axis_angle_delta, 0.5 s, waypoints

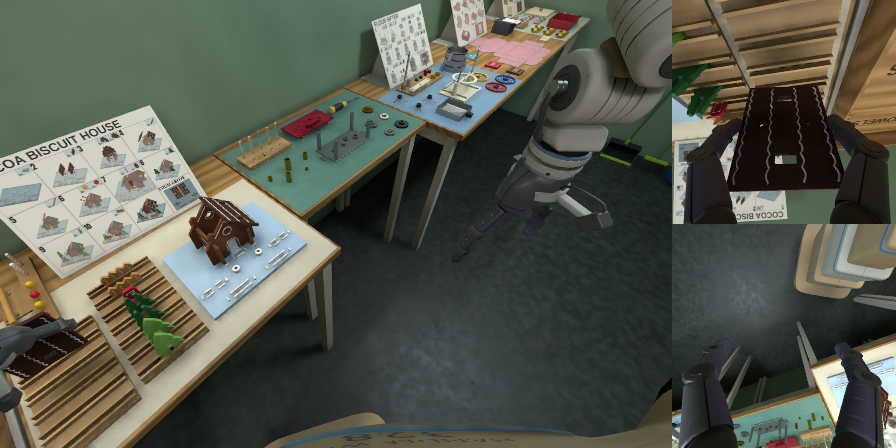R 294 -330 312, 0 0 -100, -11 99 0, 123, tips 0 -70 146, 0 70 147. L 398 453 134, 42 26 -87, -46 89 3, 98, tips 0 58 146, 0 -56 147. Base. Camera 90 -19 673, 63 -17 -76, -26 -97 0

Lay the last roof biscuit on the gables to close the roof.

right position: 0.0 -0.1 0.0; rotation: 0.45 -0.90 -0.03 0.4; gripper: 12.3; thumb: 0.0 0.0 0.0
left position: 5.6 -5.9 5.0; rotation: 0.53 -0.02 -0.85 38.4; gripper: 8.4; thumb: 0.0 -1.7 0.1; index: 0.0 2.6 -0.1
base: 0.0 0.0 0.0
